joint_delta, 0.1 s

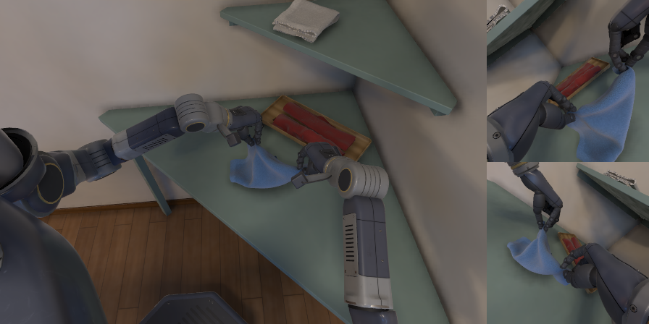R joints 36 54 -65 86 68 -61 -12, 555 -44 137, 4 24 -97, 65 73 21, 0, tips 15 50 122, 25 62 125, 4 40 121, -10 43 56, -22 42 51. L joints 44 46 -69 104 26 -71 33, 554 125 135, 18 -11 -98, -97 15 -19, 0, tips 14 -36 126, 24 -49 125, 7 -52 126, -10 -43 56, -22 -42 51. Torso joints 553. Base. Camera 144 -233 776, 42 42 -81, 66 -75 -5

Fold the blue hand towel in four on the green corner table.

R499523516523508471528501t502514493i497489496m500498499r500500500l500500500 L495532532515554467497499t504474490i496512495m498511494r500500500l500500500 B500500500
